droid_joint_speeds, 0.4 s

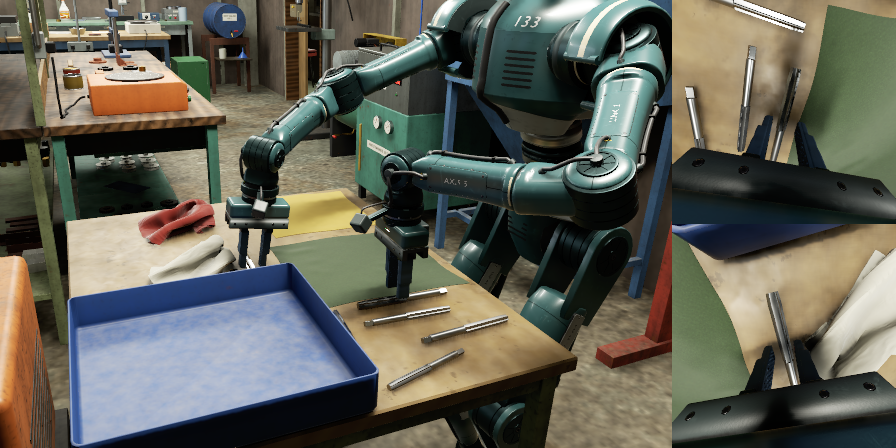R joints 68 8 -85 49 67 -72 -43, 595 -73 19, 13 -1 -99, 99 -5 13, 28. L joints 57 39 -81 107 62 -85 64, 399 144 33, 1 0 -100, -5 -100 0, 32. Torso joints 434. Base. Camera 873 958 518, -37 -85 -37, -92 40 2

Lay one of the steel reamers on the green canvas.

[-0.03, -0.04, 0.00, -0.09, -0.01, 0.04, -0.04, 0.75, 0.00, 0.00, 0.00, -0.01, 0.00, 0.00, -0.01, 0.71, 0.000, 0.000, 0.000, 0.000]
